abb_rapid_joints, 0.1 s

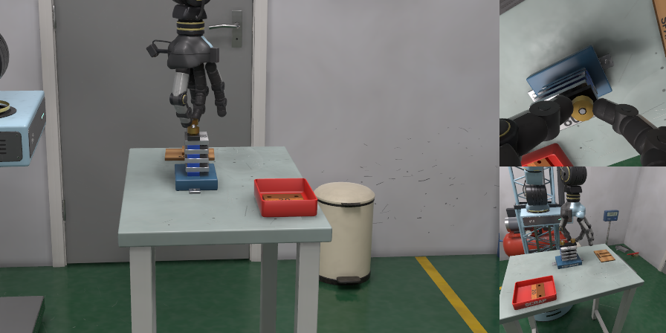R joints -1 13 17 132 -7 36 -36, 495 128 144, 0 0 -100, 52 85 0, 19, tips 0 -22 175, 30 94 176, 0 20 177, -30 94 176. Torso joints 500. Camera 361 -1657 533, 14 95 -27, 99 -14 1
MoveAbsJ [-0.7,12.7,17.3,131.9,-6.5,36.1,-35.8], vmax, fine, tool0;
g_MoveTo 18.8;
Set_thumb [0.0,-22.0,174.8];
Set_index [30.3,94.4,176.2];
Set_middle [0.0,20.0,177.4];
Set_ring [-30.3,94.0,176.0];
Set_torso [500.3];

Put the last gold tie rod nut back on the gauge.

MoveAbsJ [-4.4,12.5,13.2,131.8,-5.0,36.1,-15.3], vmax, fine, tool0;
g_MoveTo 4.1;
Set_thumb [0.0,-12.6,171.3];
Set_index [30.3,94.3,176.2];
Set_middle [0.0,6.0,172.4];
Set_ring [-30.3,94.1,176.0];
